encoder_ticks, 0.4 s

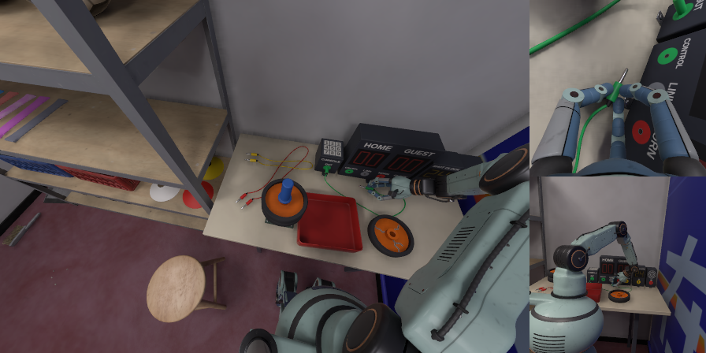R joints 35 56 86 57 58 -83, 498 -176 795, 27 61 -75, 95 -2 32, 13, tips 0 -16 146, 10 6 144, -14 9 146. Torso joints 272. Base. Camera 39 223 1506, 51 10 -86, 20 -98 0
2445,2682,3027,2692,2713,1104,13,0,-16,146,10,6,144,-14,9,146,272,0,0,2048

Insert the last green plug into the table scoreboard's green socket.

2434,2605,3238,2991,2561,1025,9,0,-13,145,10,5,145,-12,6,145,272,0,0,2048
